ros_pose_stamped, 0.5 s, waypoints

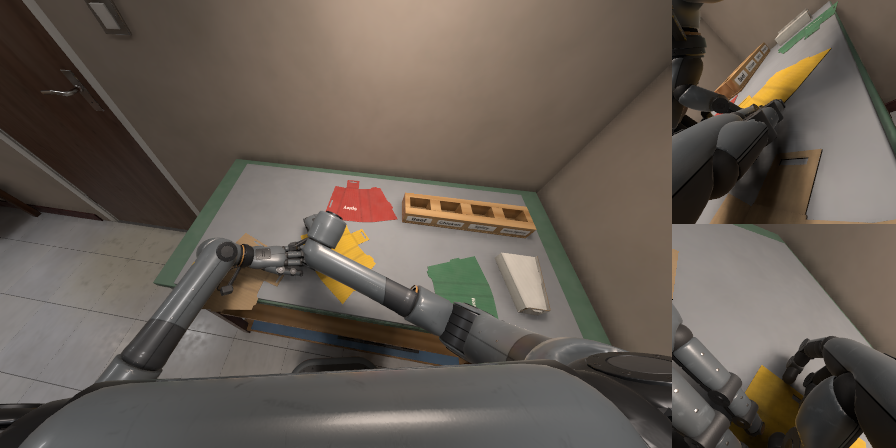R 511 48 11, -2 0 -100, 96 27 -2, 31, tips 17 16 108, 27 82 110, 6 43 75, -13 40 66. L 421 141 -25, 7 -22 -97, -21 95 -23, 28, tips 58 -103 74, 33 -142 97, 6 -153 101, -22 -143 98. Base. Camera 121 -2 632, 59 -3 -81, -4 -100 0
right_pose: {position: {x: 0.5113, y: 0.0475, z: 0.0110}, orientation: {x: -0.604, y: -0.797, z: 0.007, w: 0.006}}
right_gripper: {position: 0.0308}
right_thumb: {thumb_x: 0.0172, thumb_y: 0.0157, thumb_z: 0.1075}
right_index: {index_x: 0.0272, index_y: 0.0824, index_z: 0.1102}
right_middle: {middle_x: 0.0056, middle_y: 0.0435, middle_z: 0.0746}
right_ring: {ring_x: -0.0131, ring_y: 0.0404, ring_z: 0.0664}
left_pose: {position: {x: 0.4213, y: 0.1414, z: -0.0250}, orientation: {x: -0.109, y: 0.988, z: -0.112, w: 0.021}}
left_gripper: {position: 0.0283}
left_thumb: {thumb_x: 0.0578, thumb_y: -0.1031, thumb_z: 0.0740}
left_index: {index_x: 0.0333, index_y: -0.1424, index_z: 0.0966}
left_middle: {middle_x: 0.0056, middle_y: -0.1533, middle_z: 0.1009}
left_ring: {ring_x: -0.0218, ring_y: -0.1434, ring_z: 0.0977}
base: {forward: 0.0000, left: 0.0000, turn_left: 0.000}

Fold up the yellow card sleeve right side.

right_pose: {position: {x: 0.5029, y: 0.0437, z: 0.0311}, orientation: {x: -0.603, y: -0.798, z: 0.010, w: 0.007}}
right_gripper: {position: 0.0153}
right_thumb: {thumb_x: 0.0172, thumb_y: 0.0160, thumb_z: 0.1077}
right_index: {index_x: 0.0262, index_y: 0.0700, index_z: 0.1073}
right_middle: {middle_x: 0.0056, middle_y: 0.0437, middle_z: 0.0744}
right_ring: {ring_x: -0.0133, ring_y: 0.0402, ring_z: 0.0657}
left_pose: {position: {x: 0.4189, y: 0.1443, z: -0.0368}, orientation: {x: -0.111, y: 0.991, z: -0.075, w: 0.008}}
left_gripper: {position: 0.0132}
left_index: {index_x: 0.0333, index_y: -0.1414, index_z: 0.0986}
left_middle: {middle_x: 0.0056, middle_y: -0.1339, middle_z: 0.1179}
left_ring: {ring_x: -0.0214, ring_y: -0.1409, ring_z: 0.1009}
base: {forward: -0.0001, left: 0.0000, turn_left: 0.000}
